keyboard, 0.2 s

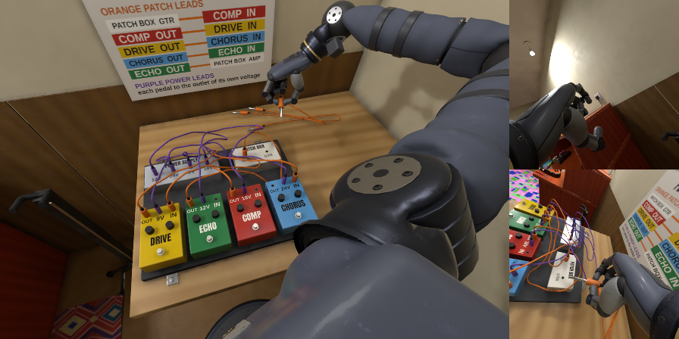R 68 369 508, -3 99 -15, -100 -2 9, 2, tips 18 34 107, 19 56 107, 6 45 63, -10 43 56, -22 42 51. L -537 310 46, -62 50 60, 36 87 -35, 33, tips 15 -13 110, 15 -80 110, 7 -43 74, -10 -40 66, -21 -39 60. Base. Head -46 52. Camera 539, 0 79 62, 100 0 0

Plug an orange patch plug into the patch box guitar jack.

R> a4 r5 s6 i7 q4 x2
